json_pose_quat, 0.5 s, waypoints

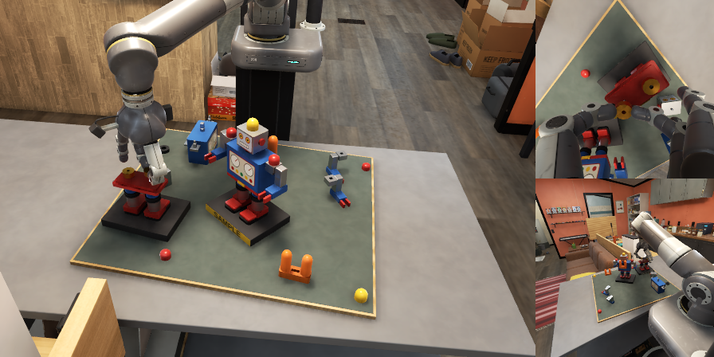R 725 -224 160, 0 1 -100, -83 -57 0, 21, tips 0 -24 158, 30 95 176, 0 19 160, -30 95 176. Base. Camera 1499 43 752, -80 -1 -60, -4 100 5
{"arm": {"position": [0.725, -0.224, 0.160], "rotation": [0.004, -0.885, 0.466, 0.004], "gripper": 0.021, "thumb": [0.000, -0.024, 0.158], "index": [0.030, 0.095, 0.176], "middle": [0.000, 0.019, 0.160], "ring": [-0.030, 0.095, 0.176]}, "base": [0.000, 0.000, 0.000]}

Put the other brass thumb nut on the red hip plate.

{"arm": {"position": [0.724, -0.225, 0.146], "rotation": [-0.001, -0.885, 0.466, -0.003], "gripper": 0.006, "thumb": [0.000, -0.020, 0.156], "middle": [0.000, 0.012, 0.157]}}
